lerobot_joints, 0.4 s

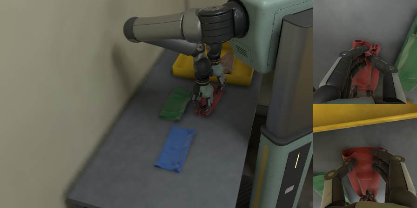R joints 81 5 -119 99 -62 -12 -37, 381 5 20, -2 -1 -100, -77 -64 2, 38, tips 0 -30 144, 23 24 147, 0 26 147, -23 24 147. L joints 77 31 -126 128 -58 -33 40, 267 143 20, -2 -3 -100, 77 64 -3, 2, tips 0 14 145, 23 2 146, 0 -5 147, -23 0 146. Torso joints 822. Base. Camera -742 836 998, 72 -32 -61, -46 -89 -7
{"right_j1.pos": 81.3, "right_j2.pos": 4.8, "right_j3.pos": -119.4, "right_j4.pos": 98.5, "right_j5.pos": -61.8, "right_j6.pos": -11.7, "right_j7.pos": -37.0, "right_grip.pos": 30, "right_thumb_x.pos": 0.0, "right_thumb_y.pos": -30.1, "right_thumb_z.pos": 144.4, "right_index_x.pos": 23.0, "right_index_y.pos": 23.9, "right_index_z.pos": 146.6, "right_middle_x.pos": 0.0, "right_middle_y.pos": 25.6, "right_middle_z.pos": 146.6, "right_ring_x.pos": -23.0, "right_ring_y.pos": 24.2, "right_ring_z.pos": 146.6, "left_j1.pos": 77.5, "left_j2.pos": 31.2, "left_j3.pos": -126.2, "left_j4.pos": 128.1, "left_j5.pos": -58.3, "left_j6.pos": -33.0, "left_j7.pos": 40.1, "left_grip.pos": 1, "left_thumb_x.pos": 0.0, "left_thumb_y.pos": 14.1, "left_thumb_z.pos": 144.8, "left_index_x.pos": 23.0, "left_index_y.pos": 1.7, "left_index_z.pos": 145.7, "left_middle_x.pos": 0.0, "left_middle_y.pos": -5.3, "left_middle_z.pos": 147.0, "left_ring_x.pos": -23.0, "left_ring_y.pos": 0.2, "left_ring_z.pos": 145.9, "t1.pos": 821.5, "forward.pos": 0.0, "left.pos": 0.0, "turn_left.pos": 0.0}

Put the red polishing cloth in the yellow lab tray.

{"right_j1.pos": 81.2, "right_j2.pos": 4.7, "right_j3.pos": -119.4, "right_j4.pos": 98.2, "right_j5.pos": -61.9, "right_j6.pos": -11.5, "right_j7.pos": -37.0, "right_grip.pos": 12, "right_thumb_x.pos": 0.0, "right_thumb_y.pos": -13.6, "right_thumb_z.pos": 140.2, "right_index_x.pos": 23.0, "right_index_y.pos": 16.0, "right_index_z.pos": 144.2, "right_middle_x.pos": 0.0, "right_middle_y.pos": 19.8, "right_middle_z.pos": 144.9, "right_ring_x.pos": -23.0, "right_ring_y.pos": 15.1, "right_ring_z.pos": 144.3, "left_j1.pos": 77.2, "left_j2.pos": 31.3, "left_j3.pos": -126.4, "left_j4.pos": 127.8, "left_j5.pos": -58.0, "left_j6.pos": -33.0, "left_j7.pos": 39.7, "left_grip.pos": 0, "left_thumb_x.pos": 0.0, "left_thumb_y.pos": -1.6, "left_thumb_z.pos": 138.2, "left_index_x.pos": 23.0, "left_index_y.pos": 7.1, "left_index_z.pos": 143.2, "left_middle_x.pos": 0.0, "left_middle_y.pos": 4.2, "left_middle_z.pos": 143.1, "left_ring_x.pos": -23.0, "left_ring_y.pos": 6.8, "left_ring_z.pos": 142.6, "t1.pos": 821.1, "forward.pos": 0.0, "left.pos": 0.1, "turn_left.pos": 0.0}
